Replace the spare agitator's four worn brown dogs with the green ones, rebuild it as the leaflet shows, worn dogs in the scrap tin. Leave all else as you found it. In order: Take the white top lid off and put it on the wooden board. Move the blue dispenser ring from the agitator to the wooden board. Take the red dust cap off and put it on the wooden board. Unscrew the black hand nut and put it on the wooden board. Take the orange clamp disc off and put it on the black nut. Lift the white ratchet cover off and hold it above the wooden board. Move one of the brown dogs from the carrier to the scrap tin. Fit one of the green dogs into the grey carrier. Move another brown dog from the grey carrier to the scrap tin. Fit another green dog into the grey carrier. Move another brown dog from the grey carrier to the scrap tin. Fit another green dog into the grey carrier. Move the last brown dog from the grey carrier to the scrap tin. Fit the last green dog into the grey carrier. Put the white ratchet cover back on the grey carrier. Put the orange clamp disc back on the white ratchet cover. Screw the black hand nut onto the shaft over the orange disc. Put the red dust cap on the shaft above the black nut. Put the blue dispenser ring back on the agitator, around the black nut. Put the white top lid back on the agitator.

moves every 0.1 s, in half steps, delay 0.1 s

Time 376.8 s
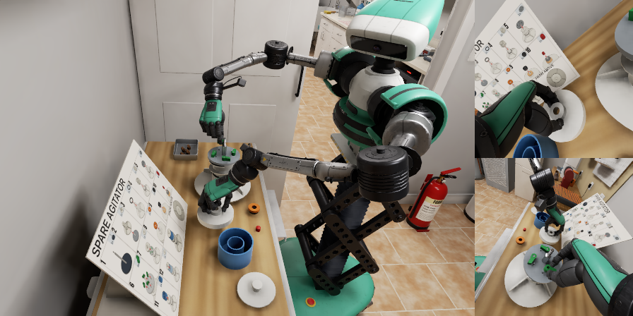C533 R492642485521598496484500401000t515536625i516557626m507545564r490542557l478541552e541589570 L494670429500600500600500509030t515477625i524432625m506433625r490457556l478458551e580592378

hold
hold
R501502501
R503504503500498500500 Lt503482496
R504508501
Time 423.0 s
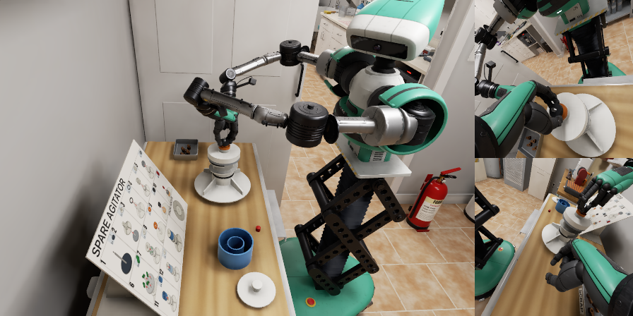C533 R505657532521598498492500400008t515530624i515563625m506543574r490540566l478539560e561594603 L497638477499600500423500436022t516472624i524434625m506434625r490457556l478458551e549592428

hold
L501502501t499479493i499509498m500511496
Lt500491497i500504499m500505498
Lt501500500i500499500m500500501
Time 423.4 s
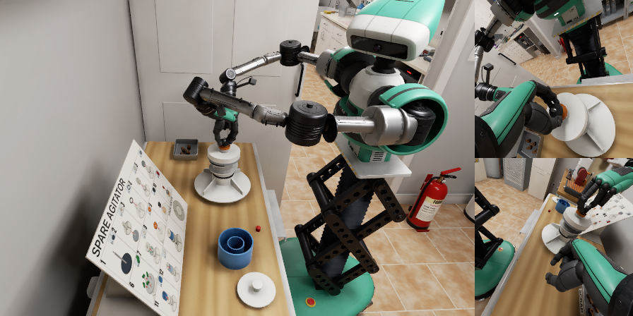C533 R506656531521598498492500400008t515530624i515563625m506543574r490540566l478539560e561594603 L497638477499600500423499437022t515472624i524434625m506434625r490457556l478458551e549592428

L501502501500494497500t500501500m500499500
L500502500501454499500t500501500i500498500m500498500e508502442
L500502500500410500500t500501500i500498500m500498500
L501500499500384500500t500503500i500497500m500497500e544498366
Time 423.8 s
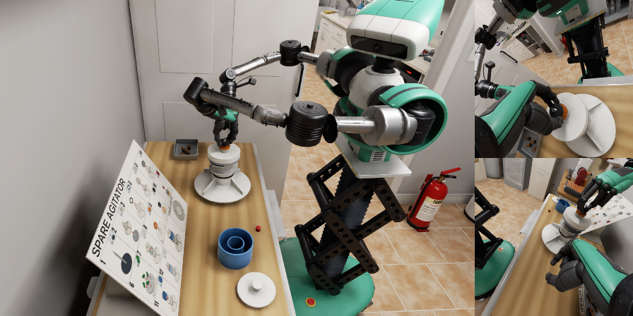C533 R505657532521598498492500400008t515530624i515563625m506543574r490540566l478539560e561594603 L497638478499600500436499423027t515474624i524431625m506432625r490457556l478458551e551592418

L501496499503380500500i499498500
L503496500503380500500t500502500m500499500e555474398
L503498503503384500500t500502500r500501501l500501501
L502496504503392500500e541444448
